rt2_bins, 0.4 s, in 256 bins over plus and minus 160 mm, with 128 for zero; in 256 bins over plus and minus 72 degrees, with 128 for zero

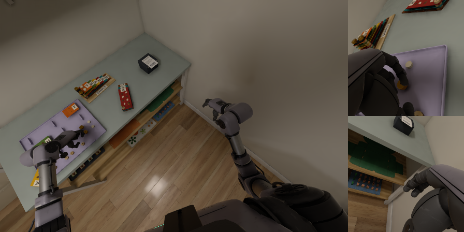R 410 -300 146, 0 0 -100, 99 15 0, 88, tips 15 -4 125, 25 98 125, 5 99 125, -11 40 66, -27 37 59. L 503 505 51, 0 0 -100, -93 36 0, 16, tips 15 -25 108, 23 -68 109, 5 -44 74, -11 -40 66, -27 -38 59. Base. Head -17 69. Camera 213 -16 784, 35 -11 -93, -29 -96 0

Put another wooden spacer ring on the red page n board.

0 128 128 128 128 128 128 22 128 128 128 128 128 128 128 128 128 128 128 128 128 128 128 95 186 118 128 128 127 212 128 128 128 128 128 128 128 128 128 128 128 128 128 128 128 128 128 128 128 128
